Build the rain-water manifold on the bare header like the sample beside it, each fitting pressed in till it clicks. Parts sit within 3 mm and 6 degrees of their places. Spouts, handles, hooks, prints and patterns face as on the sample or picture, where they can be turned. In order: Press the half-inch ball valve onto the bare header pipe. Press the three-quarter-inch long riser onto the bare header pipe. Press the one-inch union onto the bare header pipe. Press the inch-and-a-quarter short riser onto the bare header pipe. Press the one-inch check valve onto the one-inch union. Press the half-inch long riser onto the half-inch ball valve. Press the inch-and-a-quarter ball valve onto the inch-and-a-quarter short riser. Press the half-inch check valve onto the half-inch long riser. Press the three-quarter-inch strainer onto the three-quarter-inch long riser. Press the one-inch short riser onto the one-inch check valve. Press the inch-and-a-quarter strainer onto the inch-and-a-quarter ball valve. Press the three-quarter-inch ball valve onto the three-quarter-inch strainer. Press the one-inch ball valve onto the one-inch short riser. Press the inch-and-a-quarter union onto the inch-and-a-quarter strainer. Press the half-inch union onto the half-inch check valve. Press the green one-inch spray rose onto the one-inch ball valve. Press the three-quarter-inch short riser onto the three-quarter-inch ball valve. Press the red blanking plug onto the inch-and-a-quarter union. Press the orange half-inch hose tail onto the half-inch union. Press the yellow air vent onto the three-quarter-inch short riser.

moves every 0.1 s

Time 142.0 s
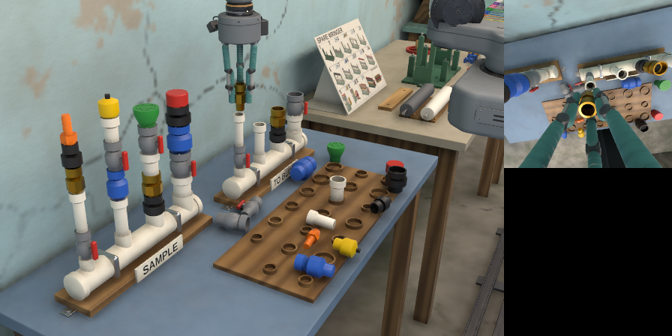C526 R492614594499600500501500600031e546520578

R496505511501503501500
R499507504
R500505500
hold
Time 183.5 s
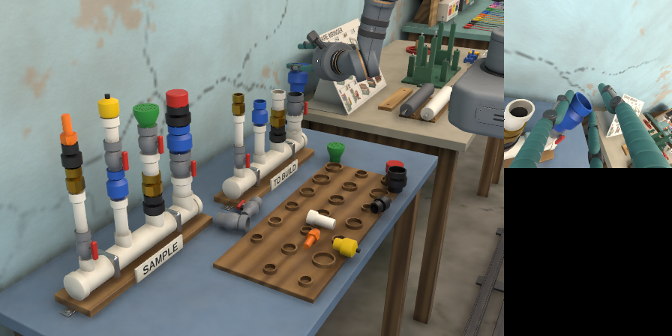C526 R536607658457517589505402520059e585537586

R496493507518496499500
R497498506516496499500
R498505504512497499500
R499509503509498499500
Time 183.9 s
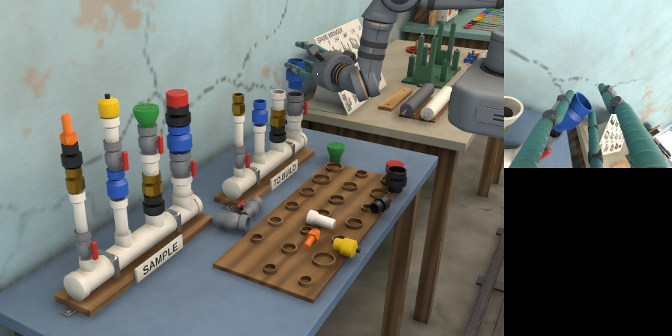C526 R535608660453499588502400499059e585550589

R500510501
R500509500501499500500
hold
R500502500
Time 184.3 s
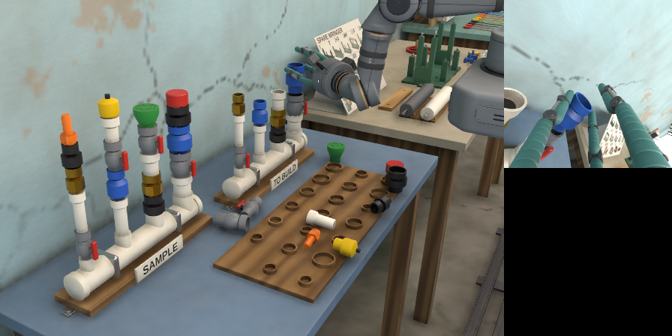C526 R535611660452496588502400497059e585556590

R500500500
hold
hold
R500501500
R501503500
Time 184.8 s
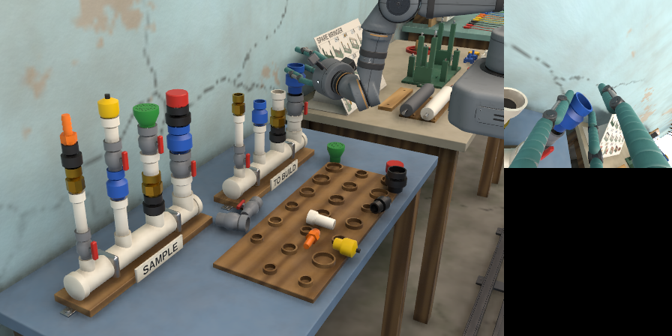C526 R535611660452497588501400497059e585556590

R501506500
R501508500501500500500
R500510499
R500512499500500500490
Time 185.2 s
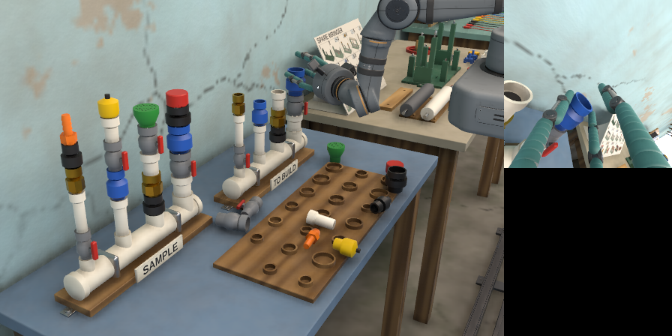C526 R535615660452496588502400496059e585560590

R500514500
R499514500
R500515500
R500516501497500499506
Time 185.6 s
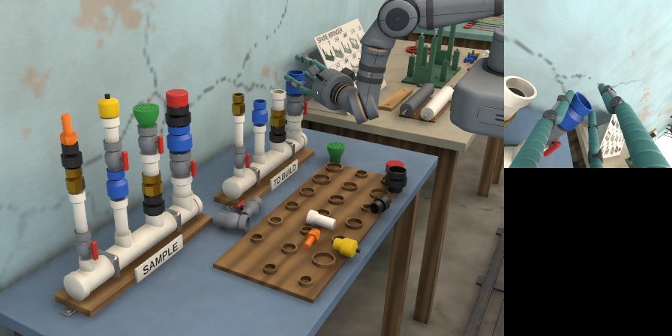C526 R535616660453492588503400493059e584565590

R500512501
R500508501
R500503501496500498500
R500498500
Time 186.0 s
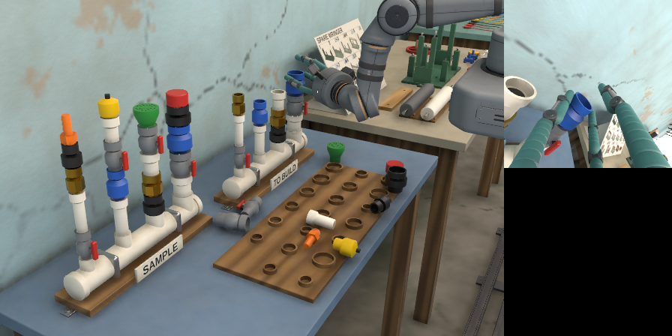C526 R535616660452495588502400496059e585564590

R500497500
hold
hold
R499497500501500500514
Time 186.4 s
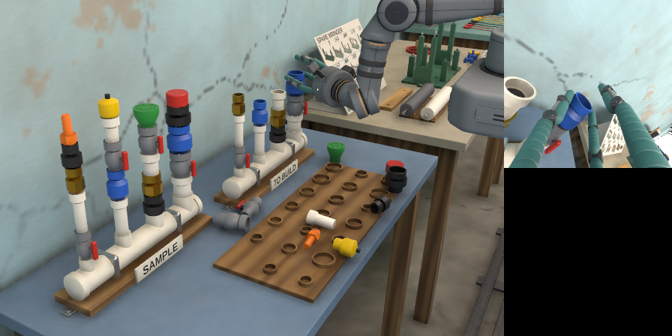C526 R535616660452497588501400497059e585561590

hold
hold
R501501500
hold
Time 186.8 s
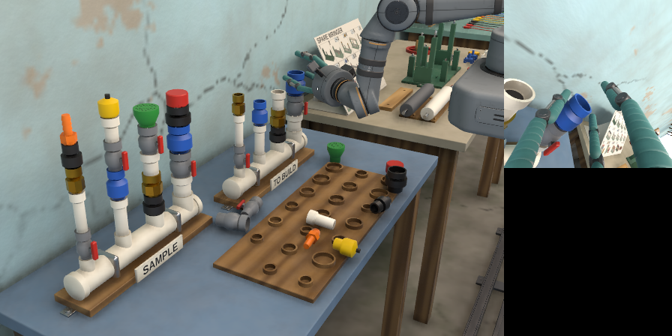C526 R535615660452496588501400496073e584561590

hold
R502501497
R504501493
R508501486499500499500
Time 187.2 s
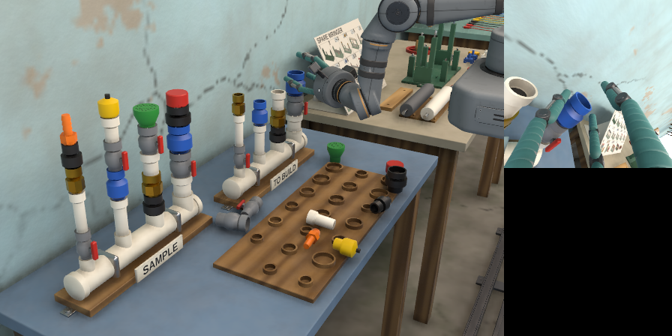C526 R536616658452496588501400497073e585561589

R512502478497500498500
R513503473495501496500
R511505472491502492500
R508508471488503490500
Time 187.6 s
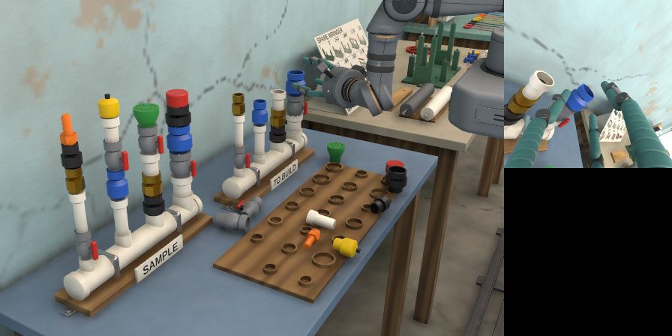C526 R541617646454510588493401508073e584554580

R505511469486503490500
R502514467484504491477
R499516464483504492500
R496519461483504493500
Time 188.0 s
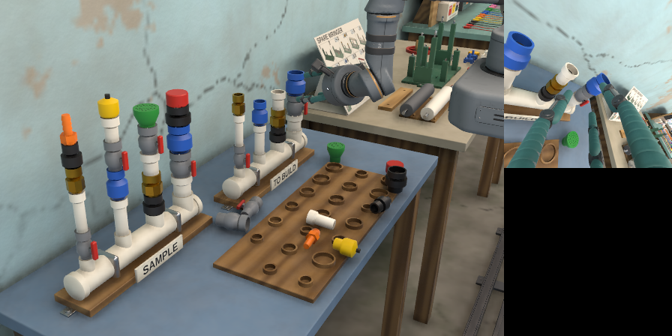C526 R541623632460535585483407531061e580540570

R494521460482505495500
R492522461482506497500
R490523463482507498500
R488523466482507499500
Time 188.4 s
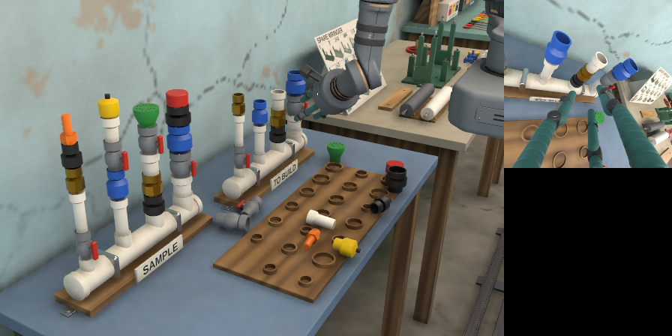C526 R537633616469558576485419556050e575534562

R487522468482507500500
R487521471483507500500
R486521472483508501500
R485521474483508501500
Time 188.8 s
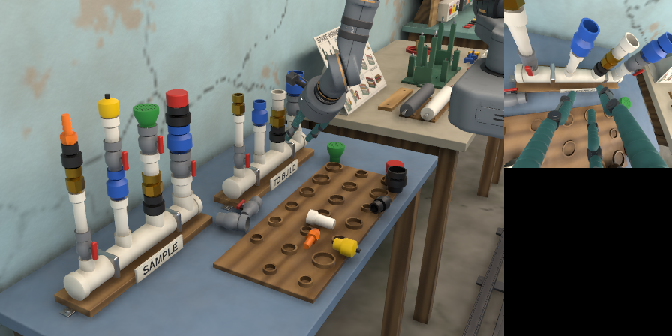C526 R530643603476575562494435576050e570532560

R485520476483509501500
R485520478483509501500
R484519479483509502500
R483518480484509502500
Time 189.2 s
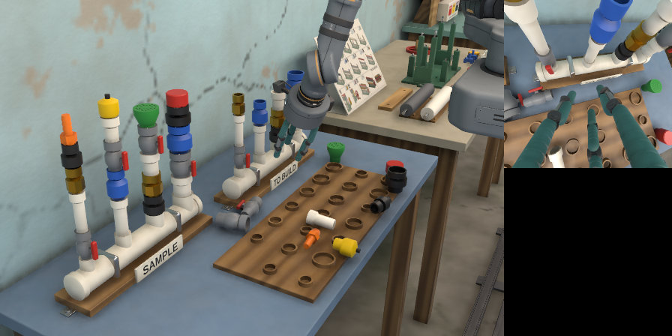C526 R523651594481587545508456589050e563533563

R483518482484510502500
R483518484484510502500
R483517486485510502500
R483516487485511503500
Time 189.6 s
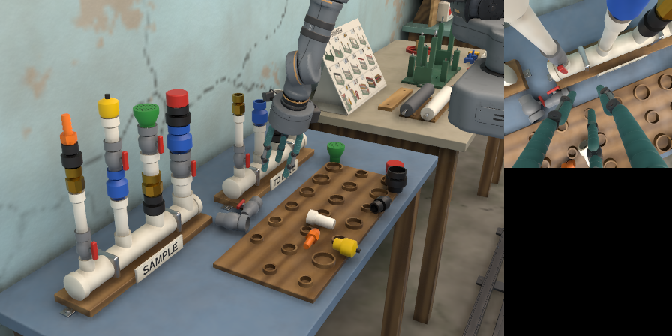C526 R516660587484595527523477595050e554536567

R482516488485511503500
R483515491486510503500
R485516493488509503500
R488514496492507502500
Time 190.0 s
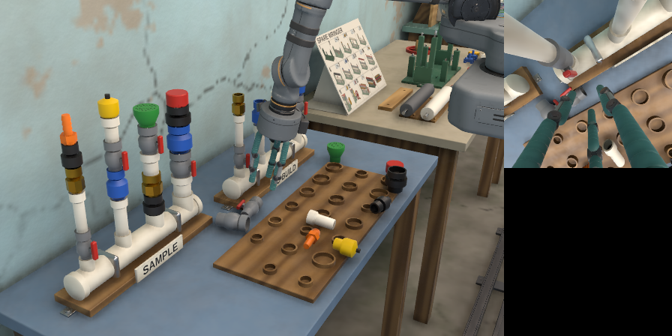C526 R508667584482598511538497592050e546539572

R493511498496504501500
R497507499498502501500
R499503500
hold
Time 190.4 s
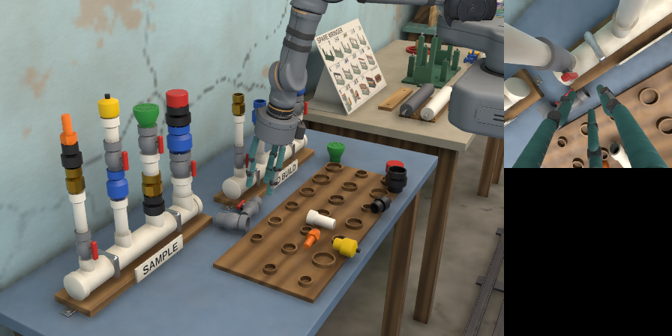C526 R507669583481598508541500591050e543542574

R500500501
hold
R500502501
R499506501
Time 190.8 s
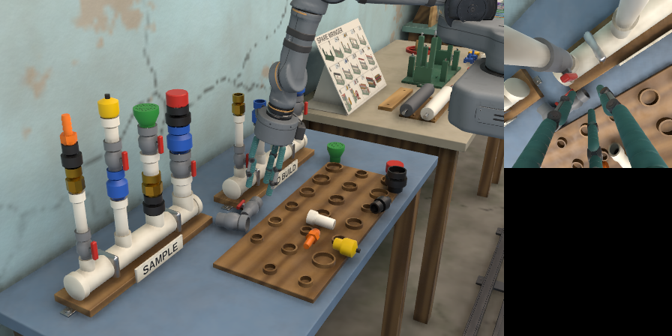C526 R507670584481598509541500591050e543543574

R498512502500499500500
R496518502
R495520502
R496518501
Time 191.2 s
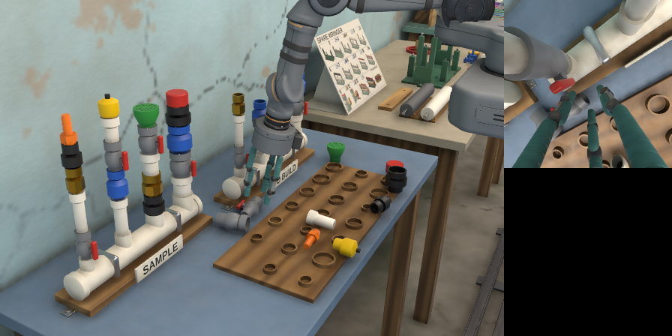C526 R506678584481598508540500592050e542549575

R498513502
R499507501
hold
hold
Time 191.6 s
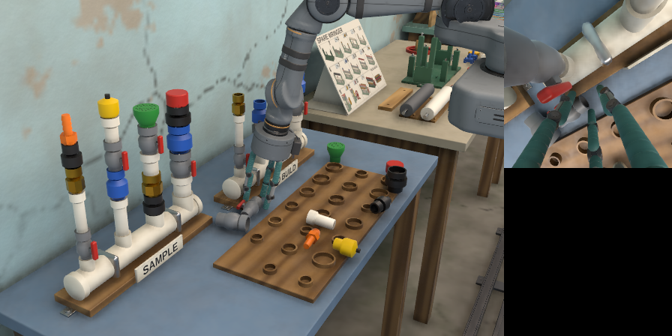C526 R505680585481598508540500592050e541553575

R499500500500500500486
R499501500
hold
R500501500
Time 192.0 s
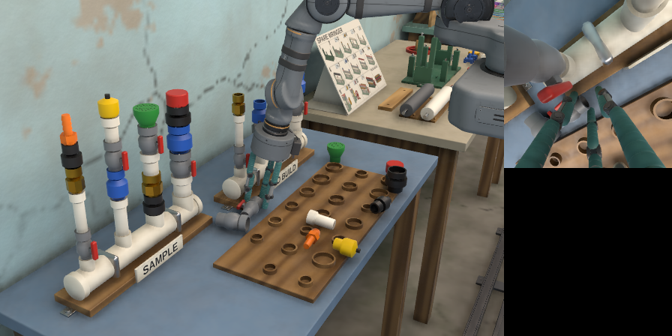C526 R505680585481598508540500592042e541553575

hold
hold
R499499501
R499495501500500500505
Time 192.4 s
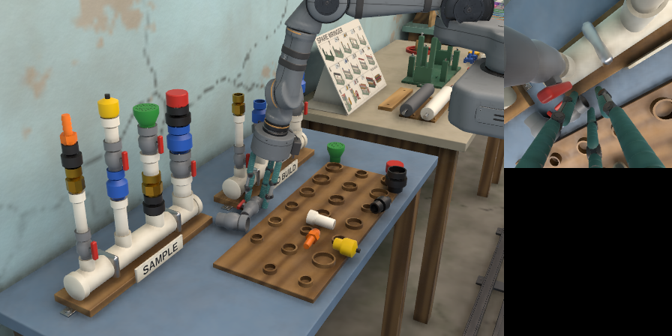C526 R505680585481598508540500592041e541553575

R499485500
R499474500
R501471500
R501476500
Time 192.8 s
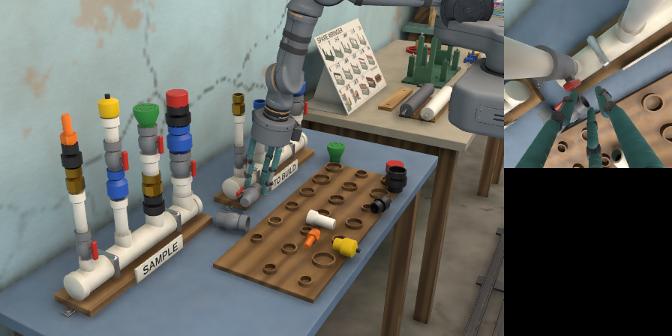C526 R505670585481598508540500592041e541544575

R500484500
hold
hold
hold
hold
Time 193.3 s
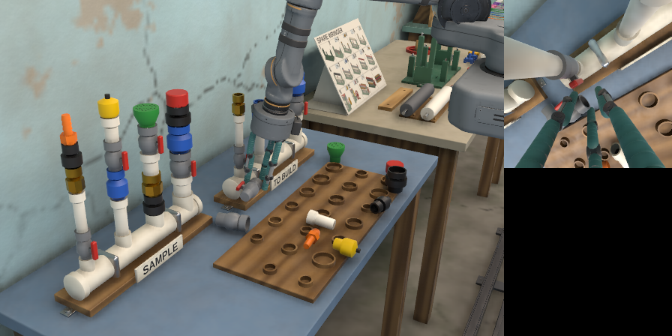C526 R505667585481598508540500592041e541540574

R503495500502499500500
R506488500505497499500
R510479500508494497500
R514472500510492495500
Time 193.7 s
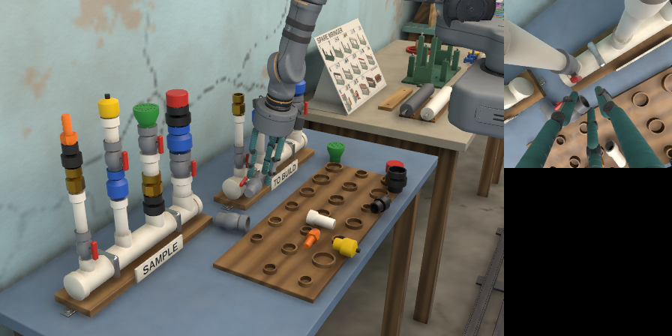C526 R507662585483597514535493593041e544536571

R515468501513491495500
R514466502515490495500e517475479
R514465504515490496500e518478481
R514465506515490497500e515478482
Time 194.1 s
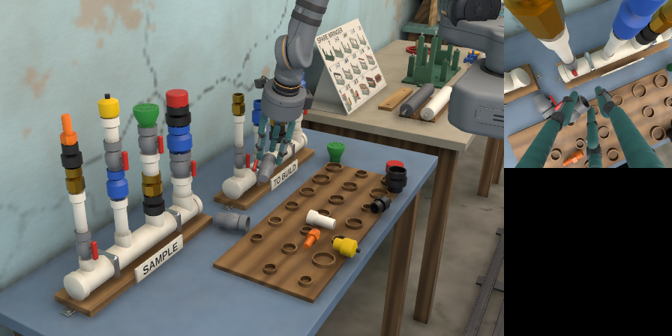C526 R513647585486594531520472594041e551525563

R510466507516491498500e515480482
R508466508517491498500e514482482
R507466509517491499500
R506468510516492500500
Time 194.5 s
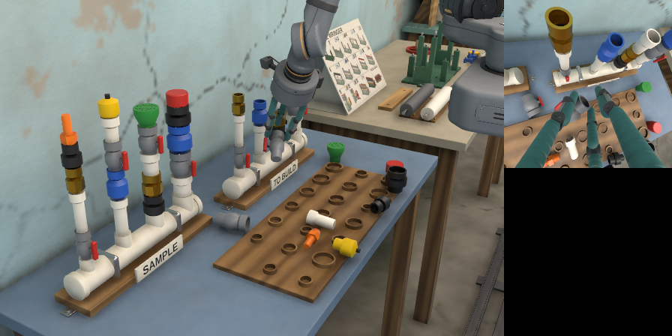C526 R517632589483584551506450586041e557517556

R505469511516492501500
R503469512517492501500
R501470512517493501500
R500472513517493501500
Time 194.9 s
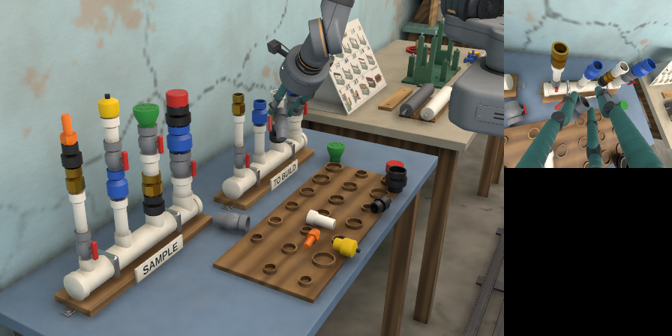C526 R519618593475570567497430572041e562513551

R499474514517494502500
R498474515518494502500
R496476516518494502500
R494478516518494502500
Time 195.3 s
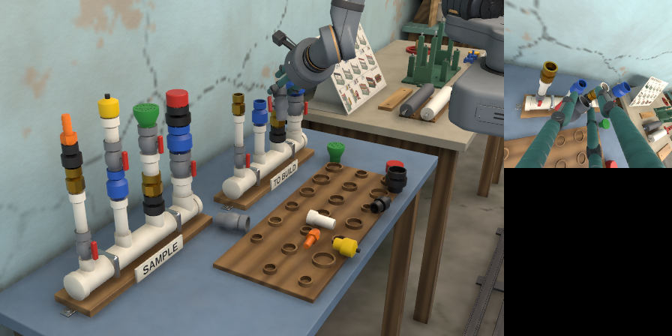C526 R518607600467550580492414551042e563515548

R492480517517495503500
R492482518517495503500
R489486518518495504500
R487489518518495504500
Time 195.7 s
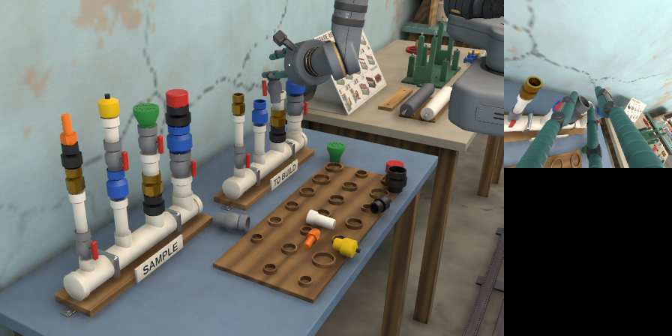C526 R514599607459527587492404526041e560522548

R485493519517496505500
R484498519515497506500
R487505514512497505500
R491510509508497503500
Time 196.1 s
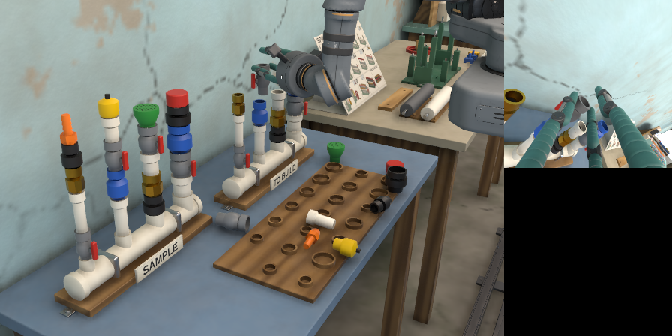C526 R508598615453504588498400503042e554538552

R496510505504499502500
R499508502
R500505500
hold
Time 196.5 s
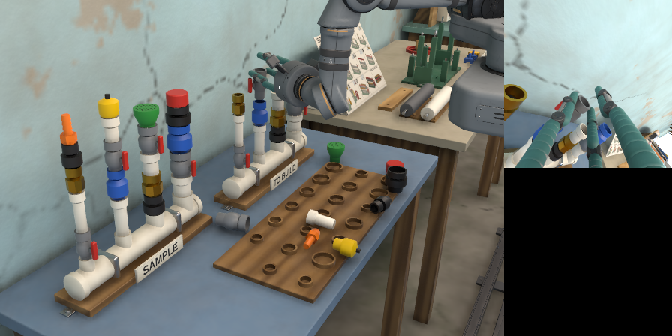C526 R507602616453500588500400500042e553544553

hold
hold
R500502499
R500504499
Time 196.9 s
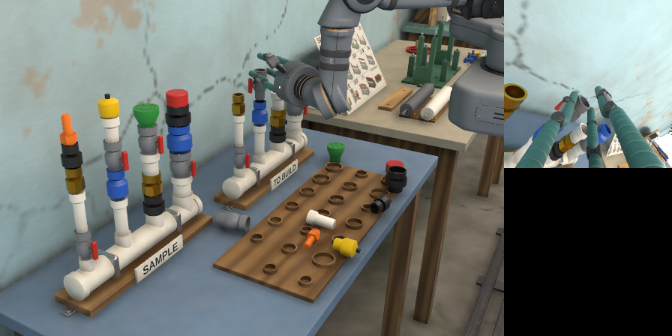C526 R507602616453500588500400500042e553544553

R500507499
R500509500
R500510500
R500509500
